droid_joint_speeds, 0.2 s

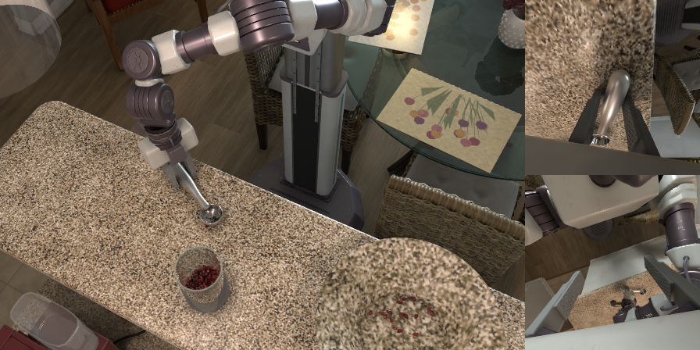R joints 162 22 -114 91 77 108 -38, 241 -58 368, -7 18 -98, 5 98 18, 104. L joints 124 -13 -127 72 -71 37 -130, 561 -4 3, 10 21 -97, -89 45 0, 34. Torso joints 926. Camera 1022 496 1058, -44 -28 -85, -47 88 -5

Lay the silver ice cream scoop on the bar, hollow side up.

[0.00, 0.00, 0.00, 0.00, 0.00, 0.00, 0.00, 0.00, 0.04, 0.06, 0.06, 0.10, 0.02, -0.05, 0.02, 0.55, 0.000]
